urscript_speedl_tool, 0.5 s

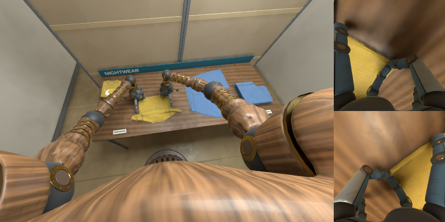R -4 955 660, -2 100 -1, -93 -2 -37, 0, tips 0 -12 171, 137 0 165, 0 7 168, -137 0 165. L -276 955 604, 3 100 0, -100 3 4, 0, tips 0 12 170, 137 0 165, 0 -6 167, -137 0 165. Base. Camera 969, 0 89 45, 100 0 0

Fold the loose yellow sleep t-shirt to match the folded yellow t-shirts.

speedl(in_tool([0.001, 0.008, 0.000, -0.01, 0.00, 0.00]), a=5) # right
rq_move(255) # right
set_thumb([0.000, 0.012, -0.001]) # right
set_index([-0.025, 0.000, 0.015]) # right
set_middle([0.000, -0.011, 0.001]) # right
set_ring([0.026, 0.000, 0.015]) # right
speedl(in_tool([0.000, -0.009, -0.002, 0.02, 0.00, 0.00]), a=5) # left
rq_move(255) # left
set_thumb([0.000, -0.012, -0.002]) # left
set_index([-0.020, 0.000, 0.012]) # left
set_middle([0.000, 0.010, -0.002]) # left
set_ring([0.025, 0.000, 0.015]) # left
set_base([0.000, 0.000, 0.000])
